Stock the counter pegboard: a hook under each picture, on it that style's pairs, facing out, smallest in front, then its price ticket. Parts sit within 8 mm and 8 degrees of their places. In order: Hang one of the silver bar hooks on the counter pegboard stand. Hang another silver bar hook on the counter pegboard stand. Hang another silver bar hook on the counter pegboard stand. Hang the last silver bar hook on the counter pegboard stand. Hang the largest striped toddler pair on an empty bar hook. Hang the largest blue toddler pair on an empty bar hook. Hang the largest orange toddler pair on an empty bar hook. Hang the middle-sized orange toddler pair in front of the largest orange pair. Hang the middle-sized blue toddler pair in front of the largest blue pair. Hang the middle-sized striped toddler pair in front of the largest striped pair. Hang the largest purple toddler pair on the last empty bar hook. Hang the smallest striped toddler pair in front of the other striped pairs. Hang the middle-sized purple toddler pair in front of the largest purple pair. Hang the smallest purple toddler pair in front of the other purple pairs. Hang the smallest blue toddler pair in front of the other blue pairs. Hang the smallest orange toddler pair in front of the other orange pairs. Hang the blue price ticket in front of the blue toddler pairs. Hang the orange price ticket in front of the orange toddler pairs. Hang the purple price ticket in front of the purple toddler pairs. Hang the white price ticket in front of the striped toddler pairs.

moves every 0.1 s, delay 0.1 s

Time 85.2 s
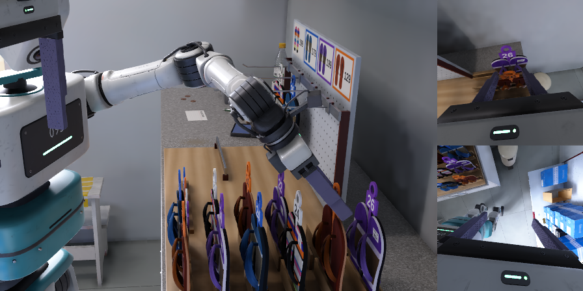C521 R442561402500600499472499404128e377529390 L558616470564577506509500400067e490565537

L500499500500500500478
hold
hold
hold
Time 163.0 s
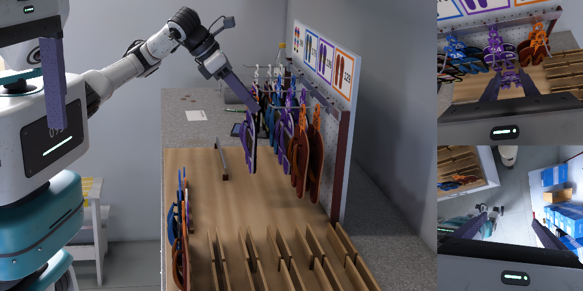C521 R442561402500600499472499404128e377529390 L525598572564576506509500400049e448583624

L502497512
L501498504
hold
hold
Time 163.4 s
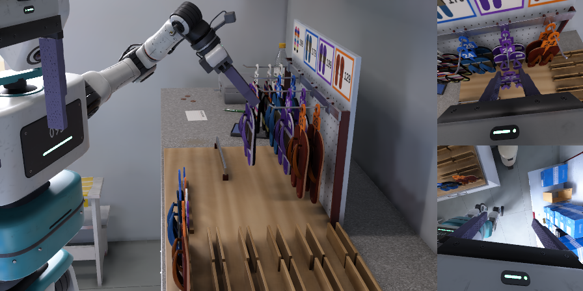C521 R442561402500600499472499404128e377529390 L525597578564577506510500400049e445585626

hold
L505501501
L512501502
L520502502
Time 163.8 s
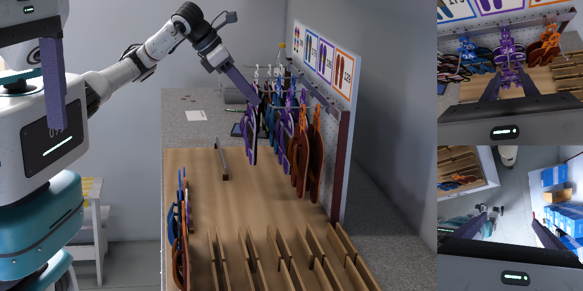C521 R442561402500600499472499404128e377529390 L527597579564577506510500401049e445585626

L525503503
L526504503
L524505502
L516505502
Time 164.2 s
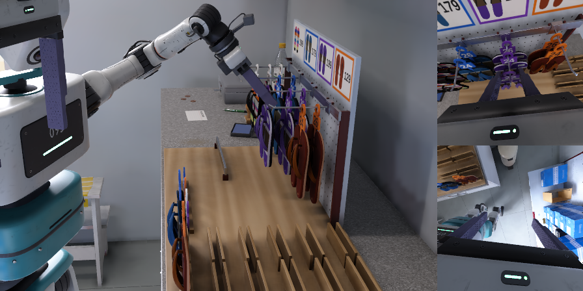C521 R442561402500600499472499404128e377529390 L538599580563577506510500401049e449583624

L508505501
L503503500
hold
hold
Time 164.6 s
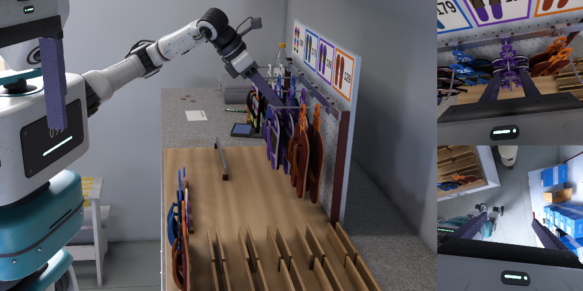C521 R442561402500600499472499404128e377529390 L541601580564577506510500400049e450582623

L500500501500500500513
hold
hold
hold
hold
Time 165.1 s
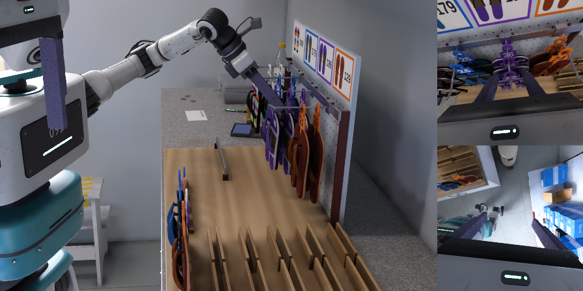C521 R442561402500600499472499404128e377529390 L541601580564577506510500400062e450582623

hold
L494493499
L487485497500500500506
L477477493
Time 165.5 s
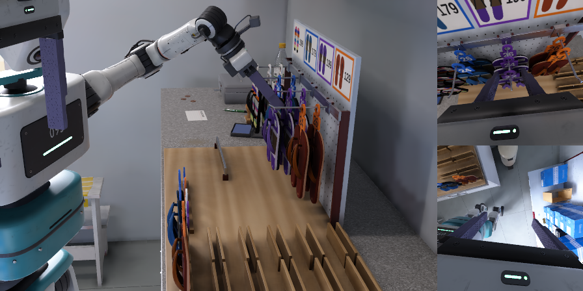C521 R442561402500600499472499404128e377529390 L539599580564577506510500401062e450582623

L468473487
L463478478e500487498
L461486469500500500500
L461493462500501500500
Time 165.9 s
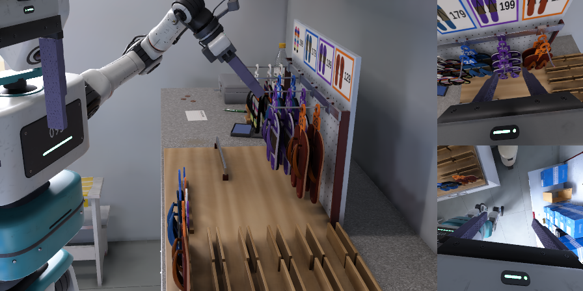C521 R442561402500600499472499404128e377529390 L525589573565576506510500400068e450579623

L463499459500501500500
L465502457
L467504455500501500500
L469505454e515464478
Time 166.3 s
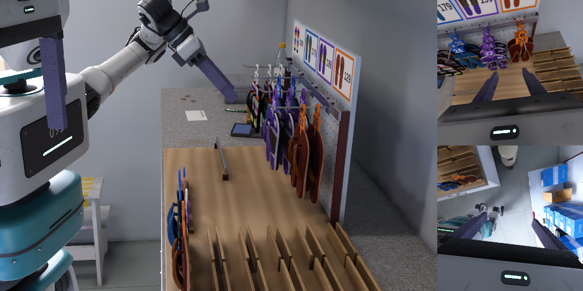C521 R442561402500600499472499404128e377529390 L509588555566575506509500400068e454570619

L471507453e515459472
L472509452500501501500
L473512451
L475517451499501503500
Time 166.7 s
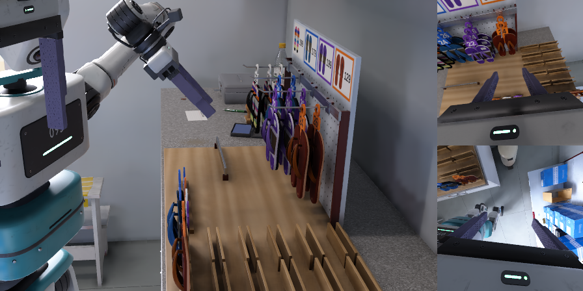C521 R442561402500600499472499404128e377529390 L496591535566575506508501400068e461553607

L475520452499501504500e514466449
L476522453499500504500e512470445
L477524454499499505500e512477442
L479526455498499506500e511485444
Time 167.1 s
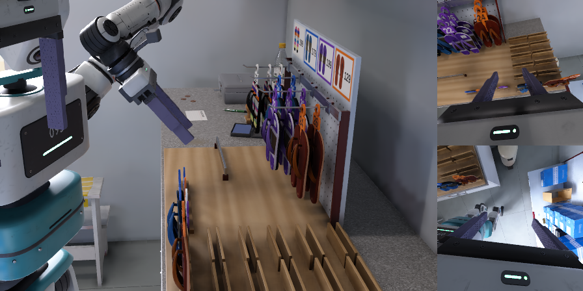C521 R442561402500600499472499404128e377529390 L485600514563578506509501400068e467538584

L483526459498500505500e509491449
L490524470499500504500
L496519481
L499512491
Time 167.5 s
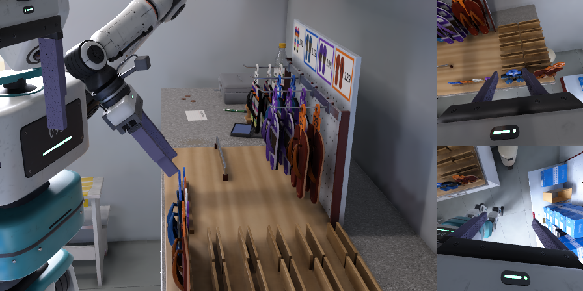C521 R442561402500600499472499404128e377528390 L479610499558581507510501401068e471533561

L500505498499500501500
hold
hold
hold
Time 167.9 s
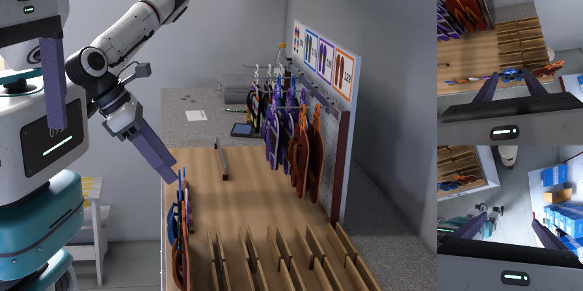C521 R442561402500600499472499404128e377529390 L479612498557582506510500401068e472534558

L503506500
L506513501
L509518501
L512520501
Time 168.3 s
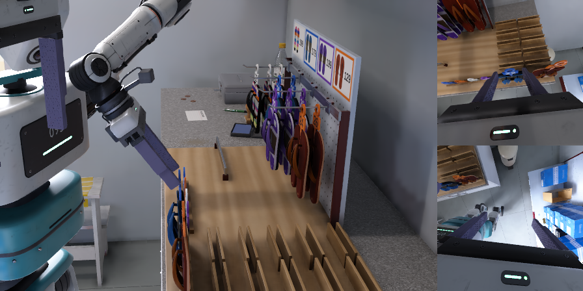C521 R442561402500600499472499404128e377529390 L480616498557582506510500400068e473535558

L511517501
L508511501
hold
L501501500
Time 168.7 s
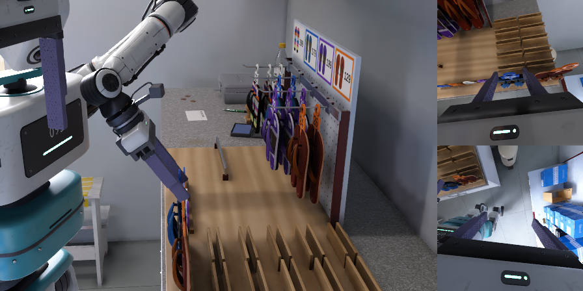C521 R442561402500600499472499404128e377529390 L485622499557582506510500400068e477539557

L500500500500500500477
hold
hold
hold
hold
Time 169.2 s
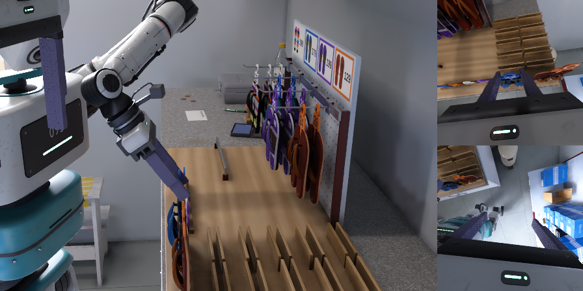C521 R442561402500600499472499404128e377529390 L485622499557582506510500400049e477539557

hold
L500500500500500500495
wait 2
L500492500
L500483500
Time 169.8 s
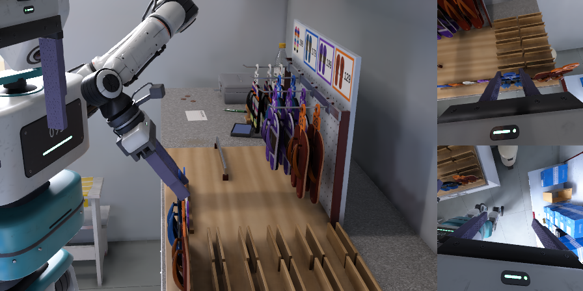C521 R442561402500600499472499404128e377529390 L485622499557582506510500400049e477539557

L500476500
L500472501
L503473509500500499500
L507477518
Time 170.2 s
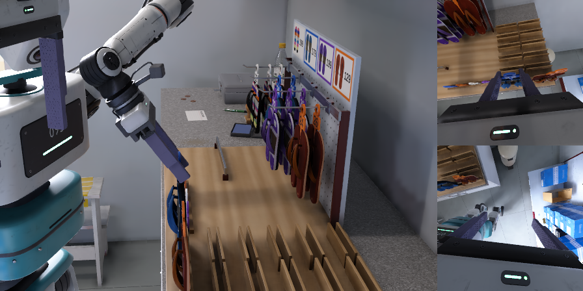C521 R442561402500600499472499404128e377529390 L485611499557582506510500400049e474537562

L512481532501499499500e491504540
L516484542e489510550
L517486547501499498500e488517554
L517488548e486523553
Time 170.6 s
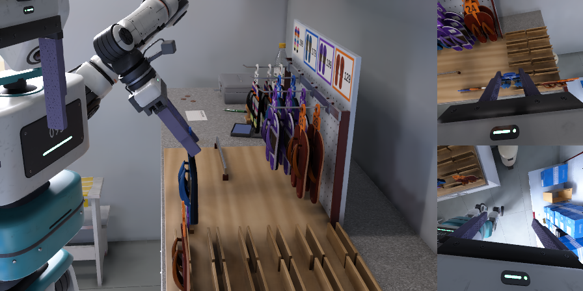C521 R442561402500600499472499404128e377529390 L491603514558581506510500401049e471539579

L517489548501499498500e484527551
L517490548501499497500e482531548
L517490548501500497500e479535545
L516490548500500496500
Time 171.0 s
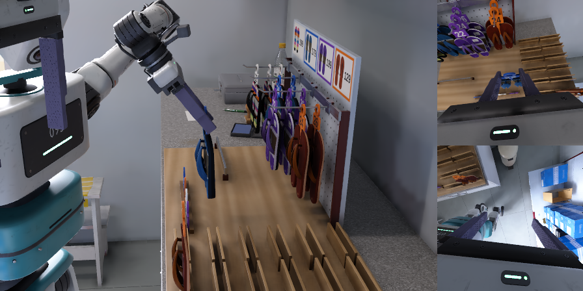C521 R442561402500600499472499404128e377529390 L499598536561579507511500401049e464551603

L516491548500500495500
L516493549500501495500
L515494549500501496500
L514495549500501496500
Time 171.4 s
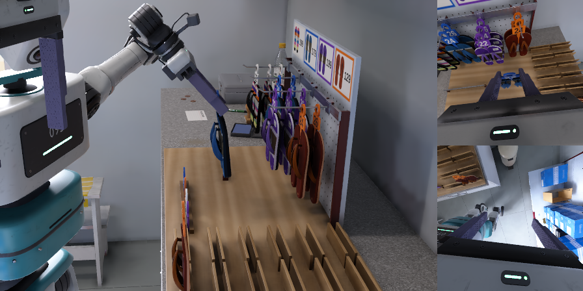C521 R442561402500600499472499404128e377529390 L506595557565575505509499400049e452571620

L512497549
L511499550500500500500
L509501550500500502500
L508502551500500503500
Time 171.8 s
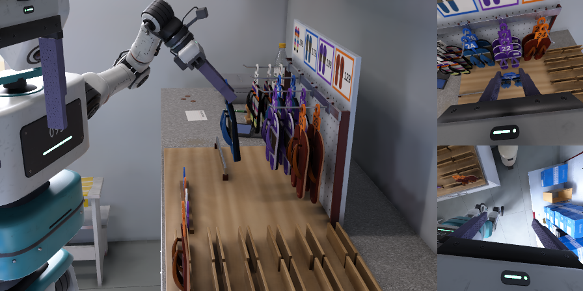C521 R442561402500600499472499404128e377529390 L511594579567574504508498400049e440590627

L508503551500499504500
L508505550501499505500
L510505546501499506500e498505500
L513504541501499505500e504500499
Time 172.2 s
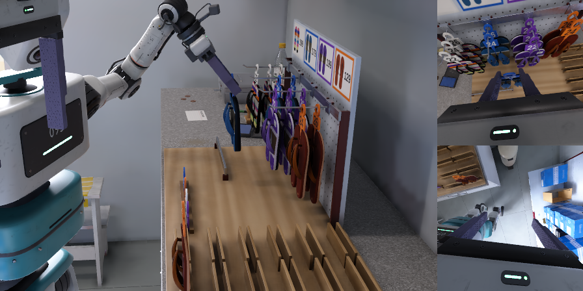C521 R442561402500600499472499404128e377529390 L515596602561579504508499400049e434598629

L515502529501499503500
L515501517501499501500
L511499507
L505499502
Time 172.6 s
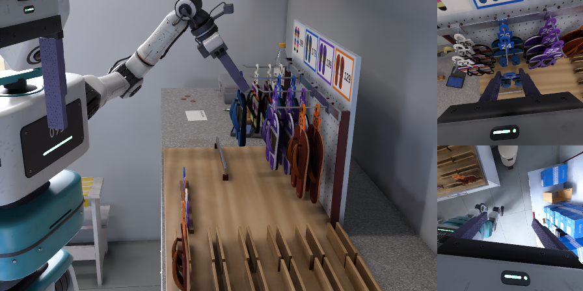C521 R442561402500600499472499404128e377529390 L521598613557582505510500400049e435598628

hold
hold
hold
L509500500
L518500501
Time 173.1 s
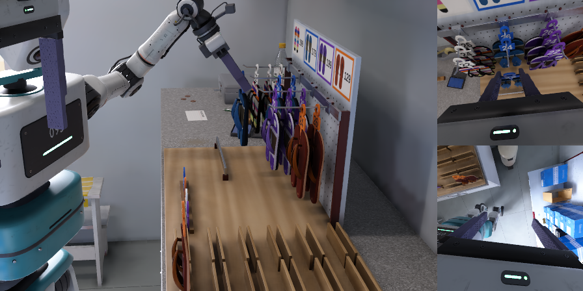C521 R442561402500600499472499404128e377529390 L522597613557582505510500400049e435597628

L526503503
L530506504
L524507503
L515506501
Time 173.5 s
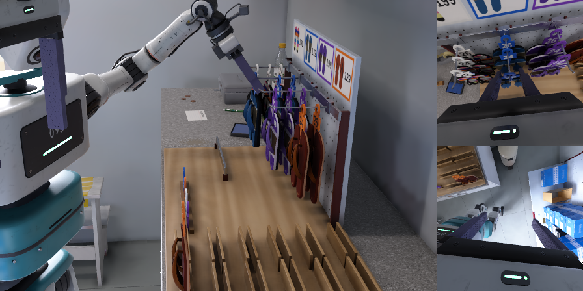C521 R442561402500600499472499404128e377529390 L533599614557582505510500400049e439592628

L506503500
L501501500
hold
hold
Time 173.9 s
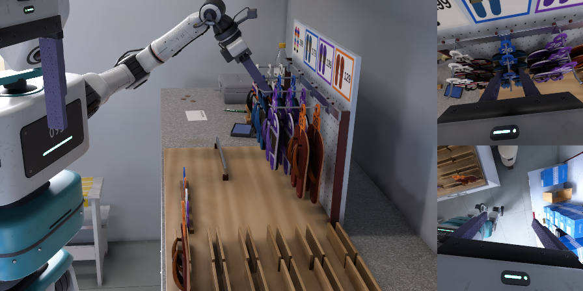C521 R442561402500600499472499404128e377529390 L537601615557582505510500400049e440591627

L500499500500500500512
hold
hold
hold
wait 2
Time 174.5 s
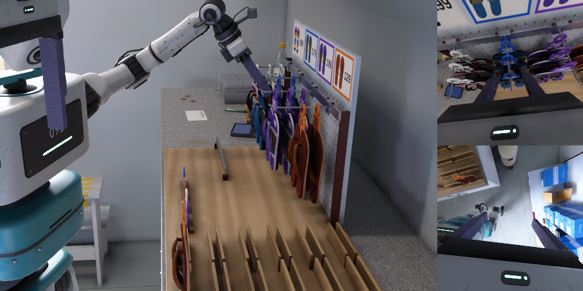C521 R442561402500600499472499404128e377529390 L537601615557582505510500400061e440591627

hold
hold
L495494499
L489485498500500500507
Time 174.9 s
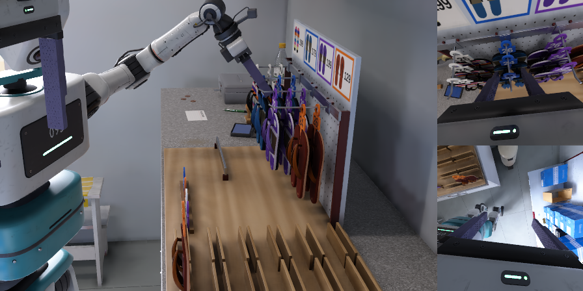C521 R442561402500600499472499404128e377529390 L536600615557582505510500400061e440591627

L481474494
L475467487499501498500
L475468475499502494500
L477476463498503491500
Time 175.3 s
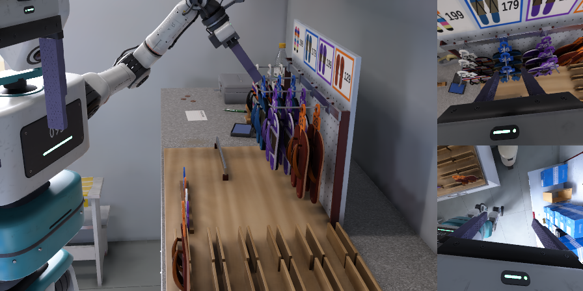C521 R442561402500600499472499404128e377529390 L527588610560580504509499400068e441590627

L483487453497504489500
L488496448496505488500
L490502445497505490500e497510500
L490505445497504492500
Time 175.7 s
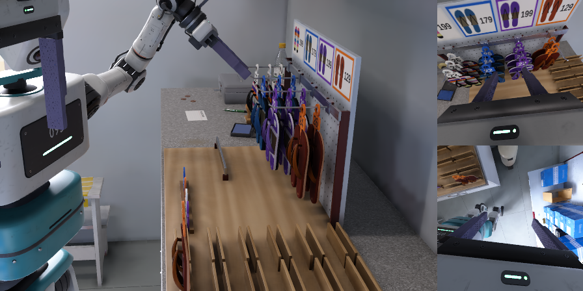C521 R442561402500600499472499404128e377529390 L520583590573568497502494400068e438593628

L490507445
L489508445
L488509446500500502500
L486509447501500504500
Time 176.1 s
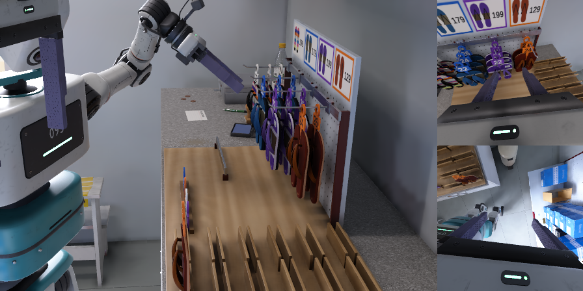C521 R442561402500600499472499404128e377529390 L515586566576564495500492400068e442588627

L485510448502499506500e531450479
L485511449502498508500e532445471
L485510449502498508500e532447463
L485511448502498508500e532452455
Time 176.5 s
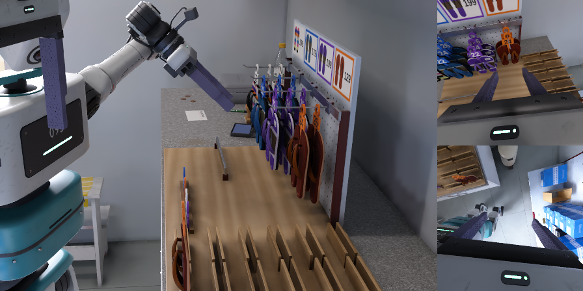C521 R442561402500600499472499404128e377529390 L508591543570571500503496400068e456567617

L484511449501498507500e527457450
L484511449501498506500e523462447
L483512449501499505500
L483512449501499504500
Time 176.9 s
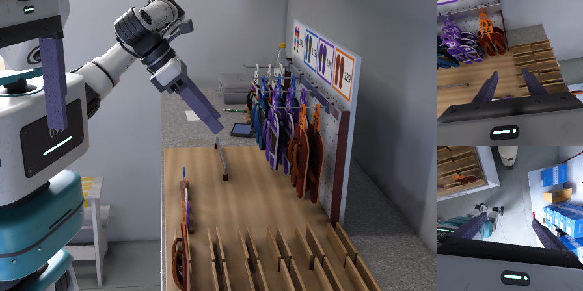C521 R442561402500600499472499404128e377529390 L499596517562578505508500400068e470544588

L483512449500499502500
L483512449
L483512450499500500500e502486442
L482513450
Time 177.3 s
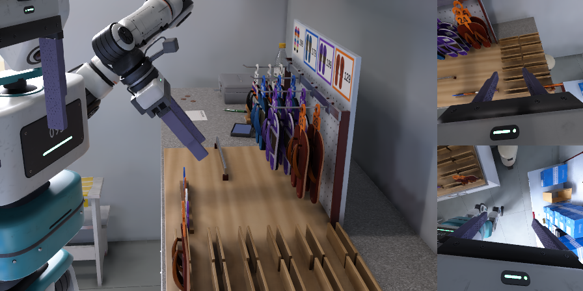C521 R442561402500600499472499404128e377529390 L493601498560579506509501400068e474537568

L482513450500500499500
L483513451500500498500
L485514453499501497500
L487514456499501497500
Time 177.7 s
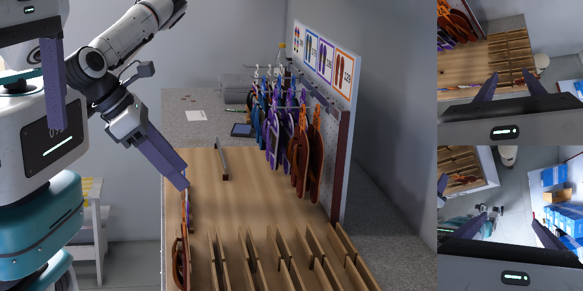C521 R442561402500600499472499404128e377529390 L485607476562578507510501401068e472535541

L491512466
L496510476499501499500
L500507488
hold
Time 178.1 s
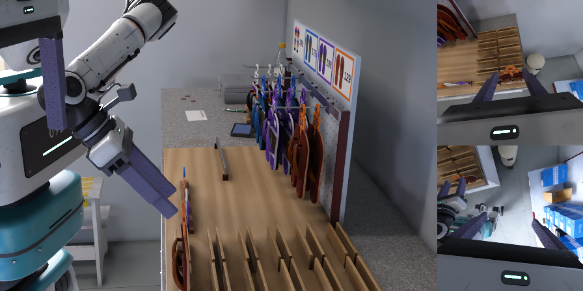C521 R442561402500600499472499404128e377529390 L481612462564577507510500400068e468537524

hold
hold
L500500500
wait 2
L504506501
